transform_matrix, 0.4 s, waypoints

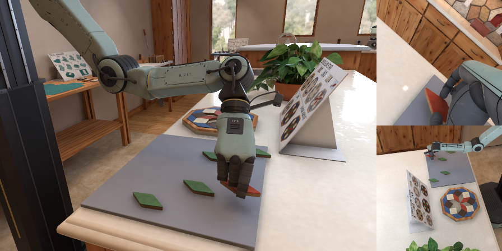R 704 -248 968, 1 0 -100, -1 -100 0, 19, tips 23 30 129, 23 81 131, 8 53 77, -13 50 69. Base. Camera 692 -722 1297, -20 91 -36, 98 20 -3
matrix: 1.000 -0.006 0.006 0.704 -0.006 -1.000 0.000 -0.248 0.006 0.000 -1.000 0.968; gripper: 0.019; thumb: 0.023 0.030 0.129; index: 0.023 0.081 0.131; middle: 0.008 0.053 0.077; ring: -0.013 0.050 0.069
base: 0.000 0.000 0.000

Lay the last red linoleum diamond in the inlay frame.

matrix: 0.995 0.100 0.001 0.698 0.100 -0.995 0.006 -0.151 0.001 -0.005 -1.000 0.969; gripper: 0.004; thumb: 0.023 0.036 0.127; index: 0.024 0.075 0.129; middle: 0.008 0.054 0.076; ring: -0.013 0.051 0.068
